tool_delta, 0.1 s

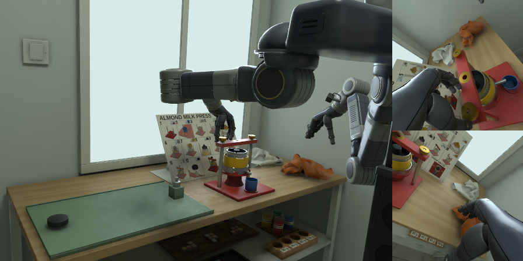R 503 229 1230, 0 100 0, -50 0 87, 96, tips 15 -12 123, 21 106 124, 4 106 125, -13 107 122, -28 104 102. L 122 244 1222, 0 100 0, -66 0 -75, 60, tips 15 -6 124, 24 -81 126, 7 -81 125, -10 -41 66, -21 -40 59. Base. Camera 452, 1 18 98, 100 -6 0

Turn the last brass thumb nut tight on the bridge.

R500501500500500500500 L496486500500500489491t499491500i500499500m500500500r500500500l500501501 B500500500
